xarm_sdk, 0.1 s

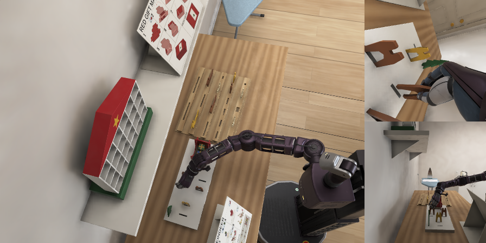R 706 -95 99, 47 -15 -87, 29 96 -1, 2, tips 12 32 105, 18 46 105, 3 46 105, -10 58 103, -23 59 92. Base. Camera 577 332 1794, 7 -42 -90, -100 1 -8
arm.set_servo_cartesian([706.5, -94.9, 98.8, -179.6, 29.9, 163.1])
arm.set_gripper_position(16)
arm.move_thumb(12.1, 31.8, 104.6)
arm.move_index(17.8, 45.8, 105.4)
arm.move_middle(2.9, 46.0, 105.0)
arm.move_ring(-10.4, 58.0, 102.6)
arm.move_little(-23.3, 59.3, 91.5)
base.move(0.0, 0.0, 0.0)

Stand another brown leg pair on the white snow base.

arm.set_servo_cartesian([706.0, -95.9, 93.9, -180.5, 29.0, 162.7])
arm.set_gripper_position(0)
arm.move_thumb(11.8, 43.5, 100.4)
arm.move_index(17.4, 40.7, 103.6)
arm.move_middle(3.4, 41.4, 103.3)
arm.move_ring(-10.4, 58.5, 102.6)
arm.move_little(-23.2, 59.8, 91.8)
